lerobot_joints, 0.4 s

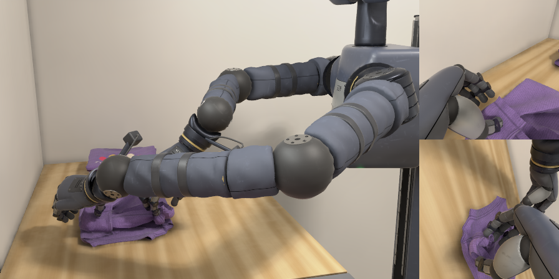R joints 88 -20 -94 67 51 -79 41, 514 226 855, 21 -36 -91, 74 67 -9, 34, tips 15 23 124, 21 71 125, 4 71 125, -13 69 121, -28 72 109. L joints 71 56 -79 74 126 -32 -10, 672 260 860, 8 -63 -77, -96 16 -23, 33, tips 15 -23 124, 21 -71 125, 4 -70 125, -12 -69 121, -28 -71 109. Torso joints 579. Base. Camera 349 1184 1226, 7 -97 -23, -100 -7 -2
{"right_j1.pos": 88.0, "right_j2.pos": -20.2, "right_j3.pos": -93.6, "right_j4.pos": 67.4, "right_j5.pos": 51.3, "right_j6.pos": -79.1, "right_j7.pos": 41.4, "right_grip.pos": 35, "right_thumb_x.pos": 15.1, "right_thumb_y.pos": 22.8, "right_thumb_z.pos": 124.1, "right_index_x.pos": 21.2, "right_index_y.pos": 71.5, "right_index_z.pos": 125.0, "right_middle_x.pos": 4.4, "right_middle_y.pos": 71.0, "right_middle_z.pos": 125.2, "right_ring_x.pos": -12.7, "right_ring_y.pos": 68.9, "right_ring_z.pos": 121.4, "right_little_x.pos": -27.7, "right_little_y.pos": 72.4, "right_little_z.pos": 109.2, "left_j1.pos": 71.3, "left_j2.pos": 55.8, "left_j3.pos": -78.7, "left_j4.pos": 74.3, "left_j5.pos": 125.8, "left_j6.pos": -32.1, "left_j7.pos": -10.2, "left_grip.pos": 34, "left_thumb_x.pos": 15.0, "left_thumb_y.pos": -22.7, "left_thumb_z.pos": 124.3, "left_index_x.pos": 20.7, "left_index_y.pos": -70.6, "left_index_z.pos": 125.1, "left_middle_x.pos": 3.9, "left_middle_y.pos": -70.0, "left_middle_z.pos": 125.0, "left_ring_x.pos": -12.3, "left_ring_y.pos": -69.0, "left_ring_z.pos": 121.4, "left_little_x.pos": -27.8, "left_little_y.pos": -71.1, "left_little_z.pos": 109.4, "t1.pos": 578.6, "forward.pos": 0.0, "left.pos": 0.0, "turn_left.pos": 0.0}

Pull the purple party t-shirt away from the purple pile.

{"right_j1.pos": 88.1, "right_j2.pos": -20.3, "right_j3.pos": -93.5, "right_j4.pos": 67.3, "right_j5.pos": 51.4, "right_j6.pos": -79.2, "right_j7.pos": 41.2, "right_grip.pos": 33, "right_thumb_x.pos": 15.0, "right_thumb_y.pos": 23.6, "right_thumb_z.pos": 124.3, "right_index_x.pos": 21.2, "right_index_y.pos": 70.7, "right_index_z.pos": 125.2, "right_middle_x.pos": 4.1, "right_middle_y.pos": 70.5, "right_middle_z.pos": 125.4, "right_ring_x.pos": -13.0, "right_ring_y.pos": 70.1, "right_ring_z.pos": 121.2, "right_little_x.pos": -27.4, "right_little_y.pos": 72.3, "right_little_z.pos": 109.4, "left_j1.pos": 71.9, "left_j2.pos": 56.1, "left_j3.pos": -79.2, "left_j4.pos": 74.6, "left_j5.pos": 125.2, "left_j6.pos": -32.2, "left_j7.pos": -9.6, "left_grip.pos": 33, "left_thumb_x.pos": 14.9, "left_thumb_y.pos": -23.4, "left_thumb_z.pos": 124.4, "left_index_x.pos": 21.0, "left_index_y.pos": -69.5, "left_index_z.pos": 125.7, "left_middle_x.pos": 3.8, "left_middle_y.pos": -70.2, "left_middle_z.pos": 125.0, "left_ring_x.pos": -12.1, "left_ring_y.pos": -70.2, "left_ring_z.pos": 121.3, "left_little_x.pos": -27.3, "left_little_y.pos": -72.6, "left_little_z.pos": 109.6, "t1.pos": 578.7, "forward.pos": 0.1, "left.pos": 0.0, "turn_left.pos": 0.0}
